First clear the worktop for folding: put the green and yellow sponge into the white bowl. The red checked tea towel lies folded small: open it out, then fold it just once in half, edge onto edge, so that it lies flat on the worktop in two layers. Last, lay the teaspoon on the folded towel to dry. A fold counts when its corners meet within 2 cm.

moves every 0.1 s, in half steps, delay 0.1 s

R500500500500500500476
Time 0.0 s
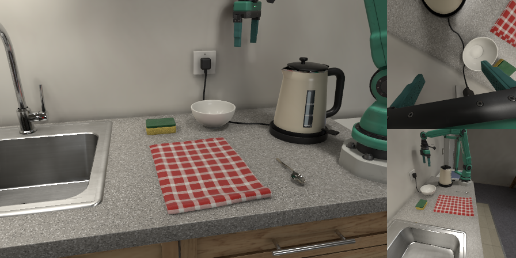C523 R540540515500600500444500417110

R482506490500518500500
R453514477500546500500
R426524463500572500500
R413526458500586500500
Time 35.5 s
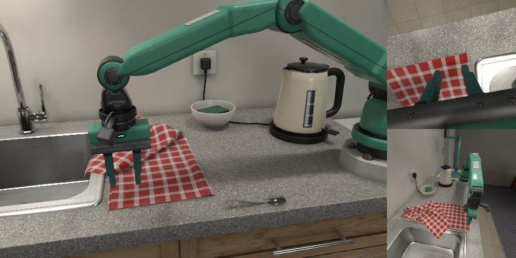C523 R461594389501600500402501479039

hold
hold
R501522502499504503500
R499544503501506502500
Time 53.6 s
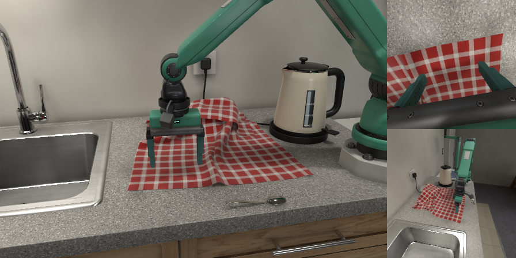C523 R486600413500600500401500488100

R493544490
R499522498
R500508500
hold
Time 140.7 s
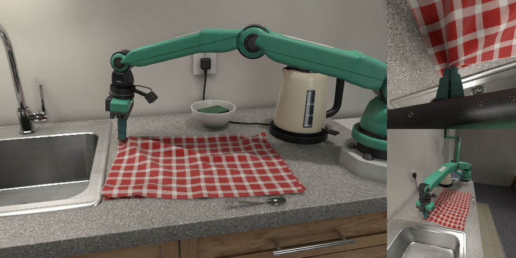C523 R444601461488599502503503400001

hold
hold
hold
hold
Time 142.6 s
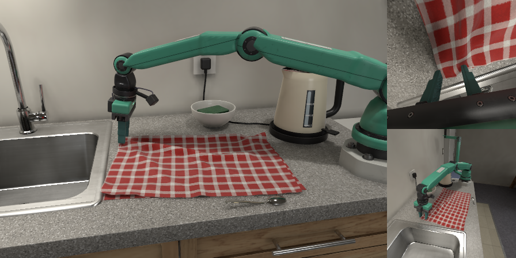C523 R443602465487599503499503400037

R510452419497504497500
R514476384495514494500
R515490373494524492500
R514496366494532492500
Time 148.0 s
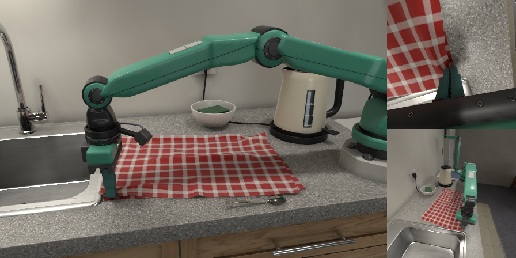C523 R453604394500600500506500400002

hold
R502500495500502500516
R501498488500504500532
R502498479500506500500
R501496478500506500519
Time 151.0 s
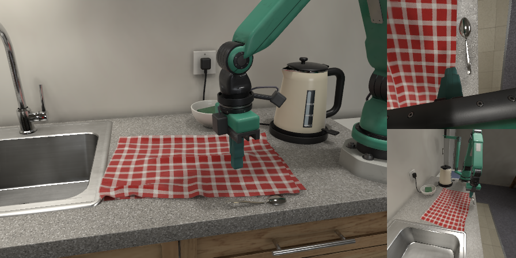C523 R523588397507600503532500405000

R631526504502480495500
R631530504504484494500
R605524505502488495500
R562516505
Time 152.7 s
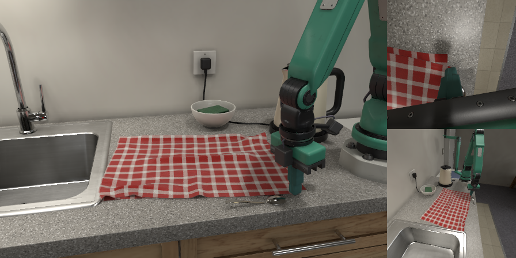C523 R553605398511599506545500411000

R507504501
R514504502
R520504506500498500500
R525504506
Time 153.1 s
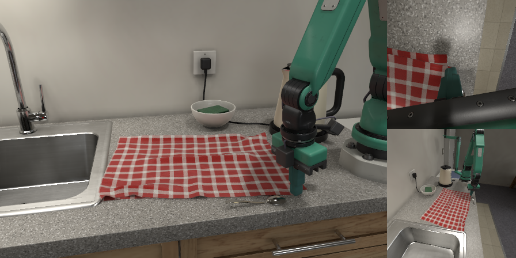C523 R555605398511599505546500411000

R525504506
R525504506
hold
hold
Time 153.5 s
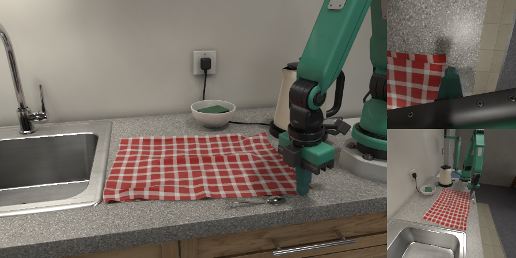C523 R558605398510599506546500411000

hold
hold
R503496503502498495500
R507488501505496491500
R510490498507494486500
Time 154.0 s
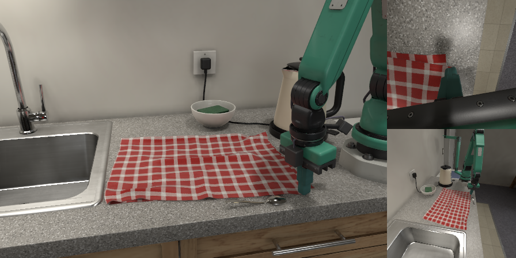C523 R559605398511599506546500411000

R511494495509494485500
R509506496506494489500
R505510498
R502510499501496497500
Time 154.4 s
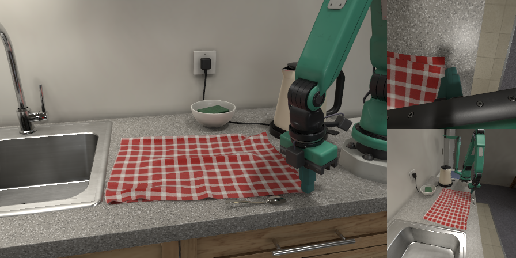C523 R561604398518598510549500413000

hold
R503502503
R509502505500498500500
R512502508
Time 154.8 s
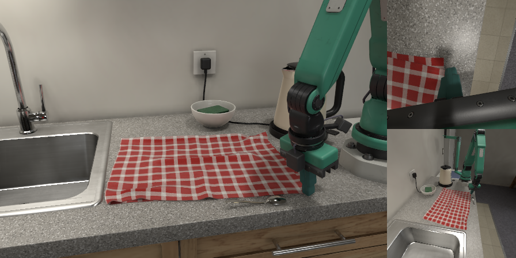C523 R561605398519598511551500414000

R512502508
R510502507
hold
hold
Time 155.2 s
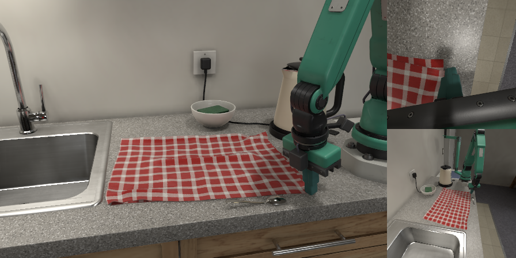C523 R563605398519598511551500414000

hold
R498476501
R496452506498502501538
R484434527497506503500
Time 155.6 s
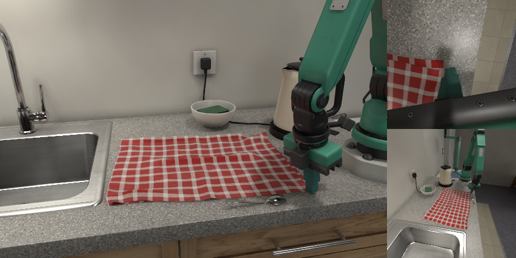C523 R563603398519598511551500414000

R469436553495514504540
R459446580494524505500
R453456596494534507500
R453464605495540509500
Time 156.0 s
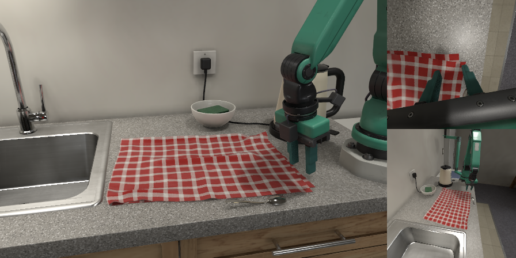C523 R558593408517598506543498410040

R454470608496542511500
R458478611498544510500
R461486614499544512500
R467494616500544511500
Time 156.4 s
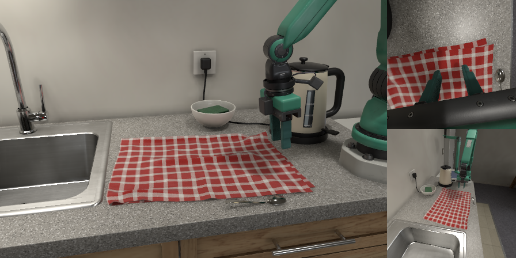C523 R549588430512599500517498401040

R470502619501544513500
R475508621503544512500
R478514622503542512500
R481518623503538512500
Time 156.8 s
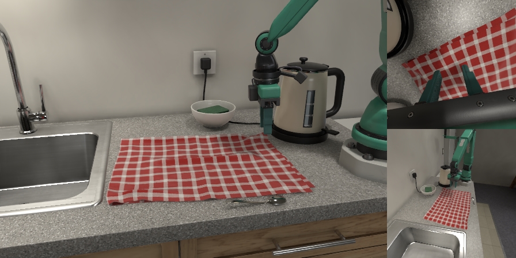C523 R545588448506600498495499400040

R485522618504534509500
R490516586503522507500
hold
hold
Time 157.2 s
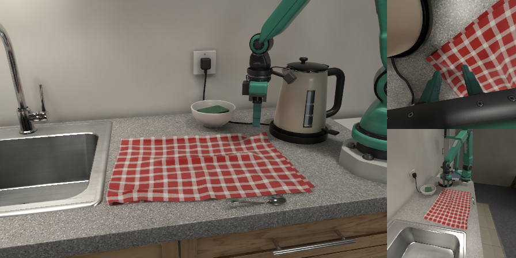C523 R543591466501600500477500403040

hold
R500502500
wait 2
R502524505500500500497
R507546510
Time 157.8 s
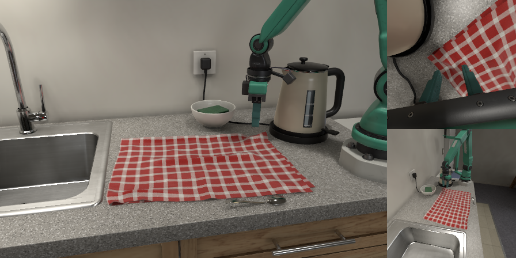C523 R543591467500600500477500403040

R508562512
R506562508
R502548505
R501532502500500500488
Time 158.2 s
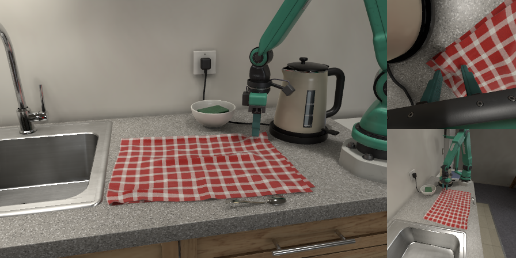C523 R544601468500600500477500403037

R498516501500502500500
R500506500500506500490
R498500501501508502500
R500500500501508502492
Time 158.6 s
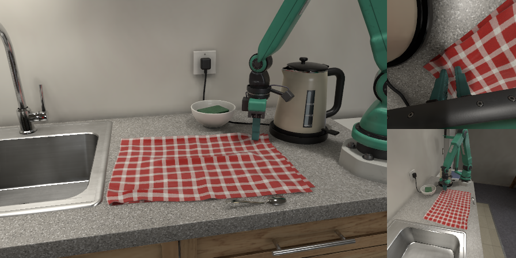C523 R544604469500600500474500403015

R500500500500508500492
R500500500500510500495
R500500500500510500500
R500502500500508500500
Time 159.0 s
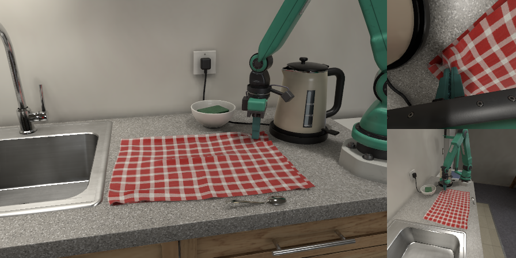C523 R544604469500600500470500405002

R500502500500506500500
hold
hold
hold
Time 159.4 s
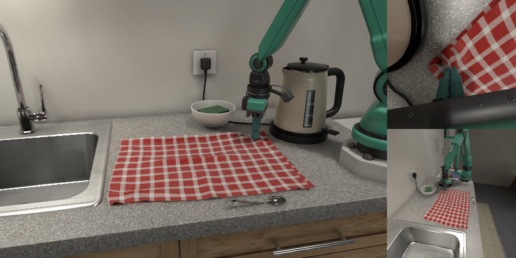C523 R544604469500600500467500406002

R502492505498500496500
R503484512498502495500
R503484521495502494500
R503490521495504494500
R503498516
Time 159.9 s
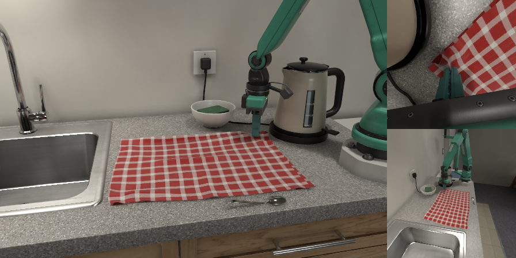C523 R544602471503600498466499406002

hold
hold
hold
R500510500499502498500
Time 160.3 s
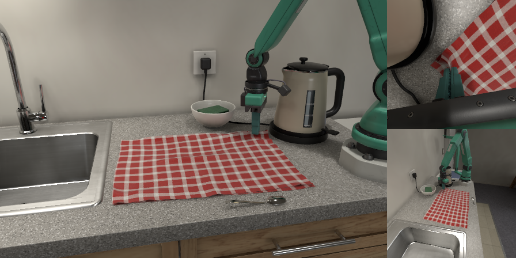C523 R545601472504600497465499406002

R500518500498504496516
R502518504498506495500
R503510507498506495534
R507502515498506495500
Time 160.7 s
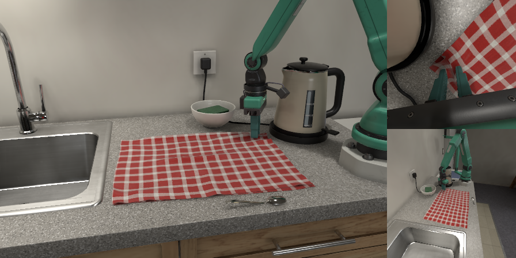C523 R545604472506600496463499407028

R508496518496506495504
R507482515498506496500
R500466504500504500500
R491448489503498503500
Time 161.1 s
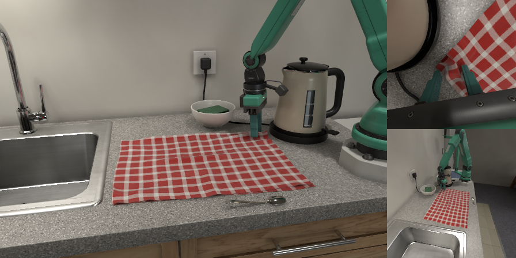C523 R546602475509599494460498409039

R483438472505492506500
R475436454507486510500
R472440442508484512500
R479460453
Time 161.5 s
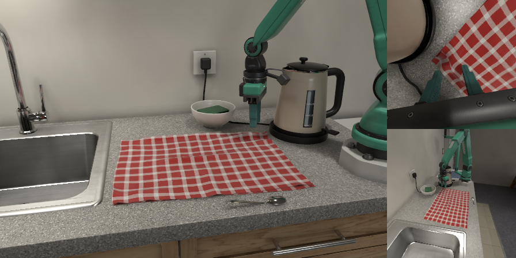C523 R542591469503600498465499406039

hold
R497494493500498500500
R500500500500498500500
hold
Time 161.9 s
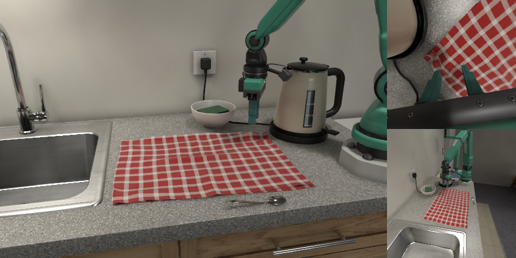C523 R541588465502600499468500405039

hold
R498494457500492500482
R496488412500484500500
R492484376500476500500
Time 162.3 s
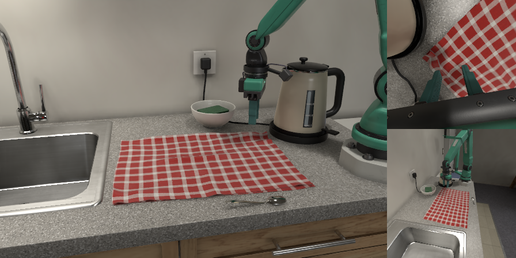C523 R540588460502600499472500404027

R491484368501476502500
R493486367501474502500
R492488365501474502500
R492494365500474500500
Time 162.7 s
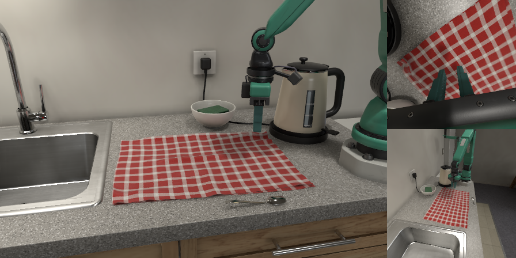C523 R539585440501600500484500401021

R490498366500476500500
R488508367500476500500
R487516368500474500500
R483530370500474500500
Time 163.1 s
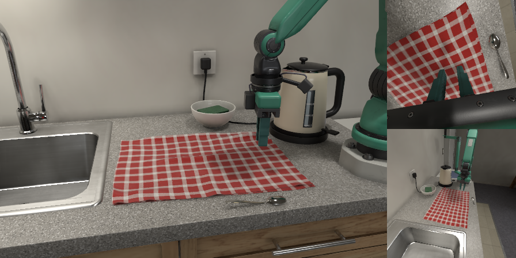C523 R537586415501600500501500400021

R482538372499474503500
R479550376499474503500
R481552384499476503500
R485540417
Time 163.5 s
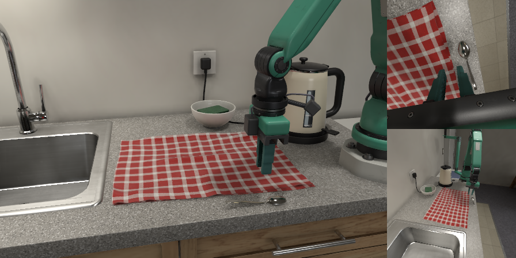C523 R535592396500600500514500401021

R493522455500492500500
hold
hold
hold
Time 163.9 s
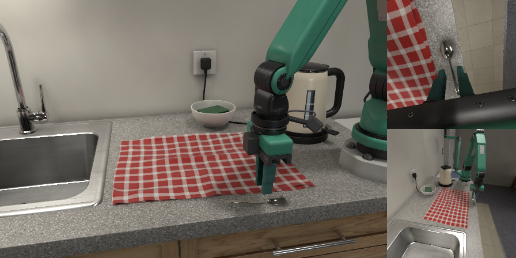C523 R533596388500600500520500402021

R498514501500502500500
R496530502500504500500
R496542502500506500500
R496544502500506500500
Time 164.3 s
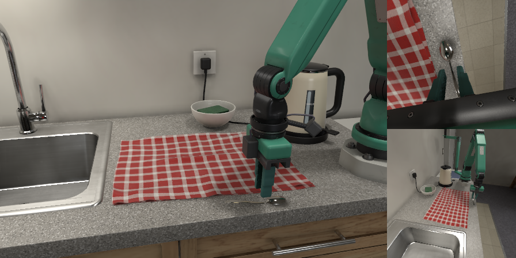C523 R533600388501600500518500402021

R498538501
R500530500500502500491
R500518500498498501500
R500508500500494500484
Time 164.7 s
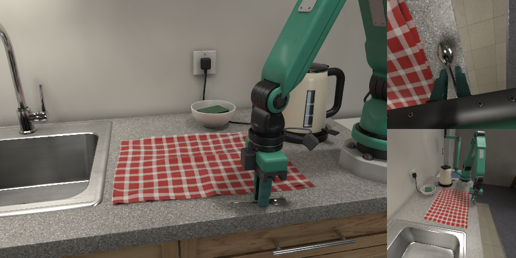C523 R533605388501600500516500401012

R500502500500492500500
R500500500500492500500
R500500500500492500500
R500500500500490500500
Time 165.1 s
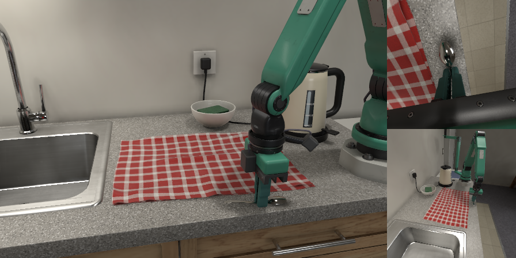C523 R533606388501600500520500402004

R500500500500490500500
R500500500500492500500
hold
hold
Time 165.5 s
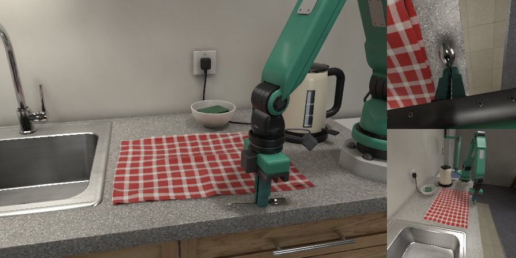C523 R533606388501600500525500403004

R500500500500498500500
hold
hold
R487462519
R473428543500502500500
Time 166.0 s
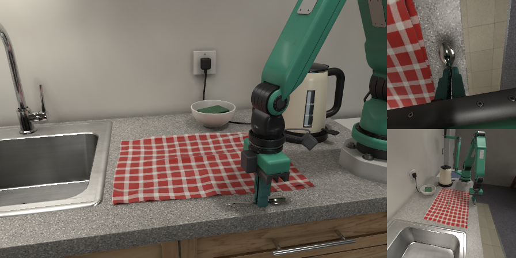C523 R533606388501600500526500404004

R453412572498504501500
R444430591500506500500
R435460604500506500500
R431486610500506500500
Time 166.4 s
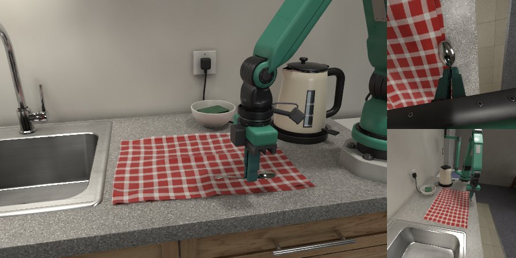C523 R526594398500600500525500403004

R430508613500506500500
R432524607
R444532591500504500500
R458534567
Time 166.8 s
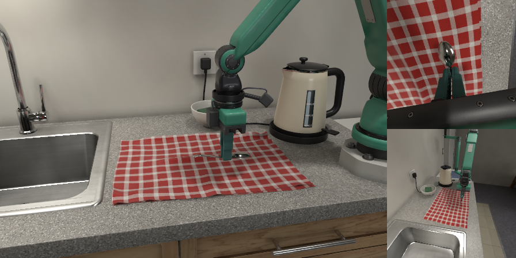C523 R515593417500600500521500402004

R470536546
R478538534
R484542527
R488542521500502500500
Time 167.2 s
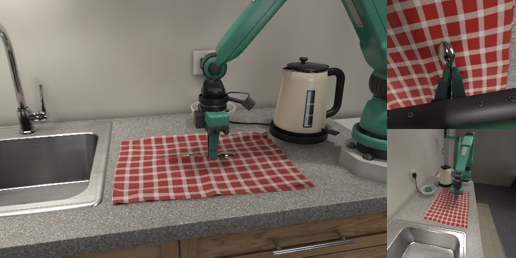C523 R508600427500600500520500402004

R491530513
hold
hold
hold
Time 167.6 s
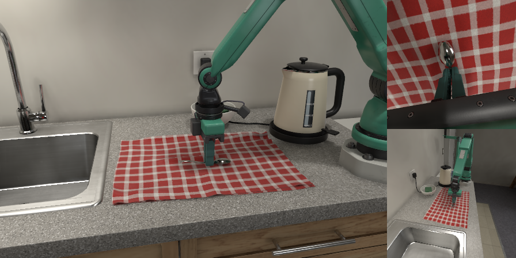C523 R507604429500600500520500402004

R500500500500500500512
hold
hold
hold
R500500500500500500506
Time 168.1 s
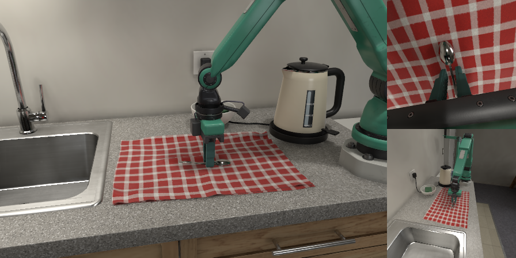C523 R507604429500600500520500402016

R500498500
R500492500
R500474500
R500456500500500500503
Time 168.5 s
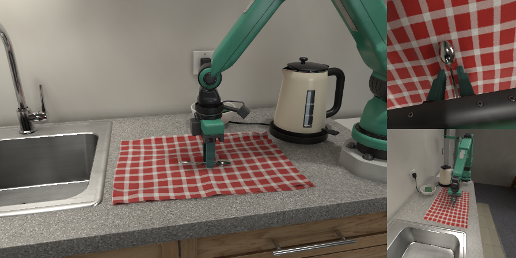C523 R507604429500600500520500402022

R499436503
R498422505500500500512
R498406514
R496396520500500500511
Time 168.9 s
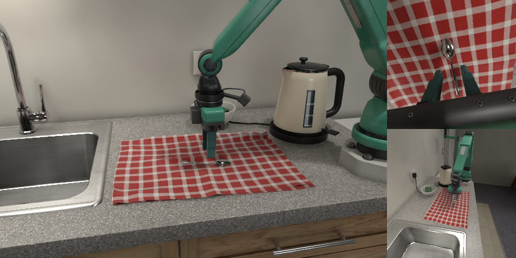C523 R507595430500600500520500402037

R495388524
R495386524500500500512
R496386526
R496392526
